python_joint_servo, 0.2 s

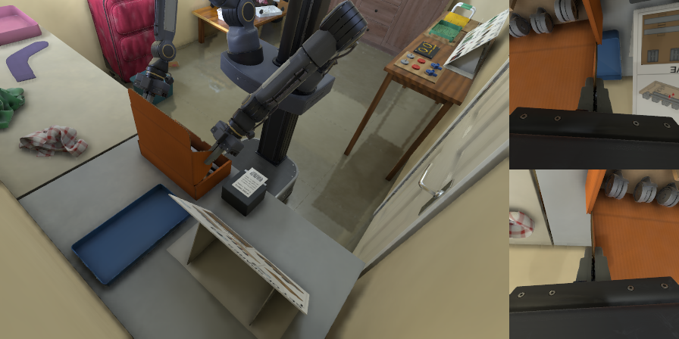R joints 6 46 3 106 5 -16 -35, 599 -160 188, 67 22 -71, -31 95 0, 2. L joints 13 47 12 106 20 -16 -55, 600 161 188, 67 -22 -71, 31 95 0, 2. Torso joints 586. Base. Camera 1028 587 868, -56 -33 -76, -63 77 13
right.servo_j([0.105, 0.811, 0.056, 1.858, 0.080, -0.271, -0.616])
right.gripper.move(0.002)
left.servo_j([0.223, 0.822, 0.206, 1.853, 0.342, -0.284, -0.954])
left.gripper.move(0.002)
torso.move(0.586)
base.move(0.000, 0.000, 0.000)

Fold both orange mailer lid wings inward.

right.servo_j([-0.097, 0.837, -0.099, 1.879, 0.308, -0.364, -0.571])
right.gripper.move(0.000)
left.servo_j([0.073, 0.833, 0.112, 1.875, 0.524, -0.408, -0.901])
left.gripper.move(0.000)
